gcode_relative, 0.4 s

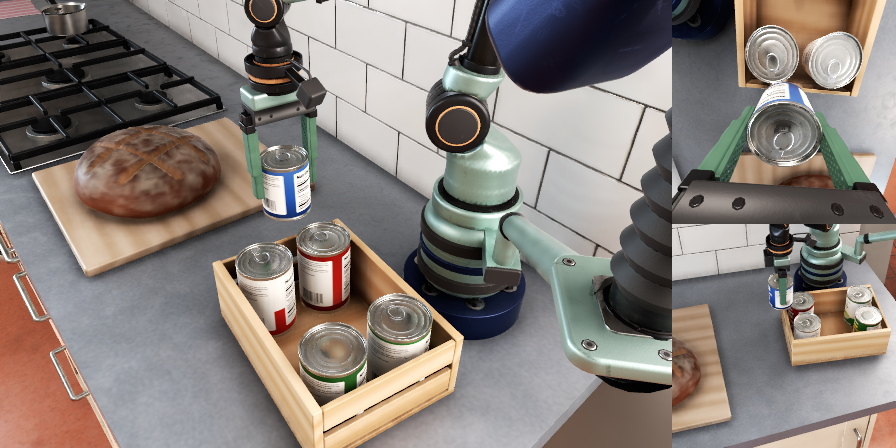R 258 11 184, -2 0 -100, 75 66 -1, 68. Camera 66 626 571, 16 -80 -58, -98 -19 -1

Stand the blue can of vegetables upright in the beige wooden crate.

G91 G1 X-38.4 Y72.2 Z3.9 A-0.8 B1.3 C0.0 S57.5
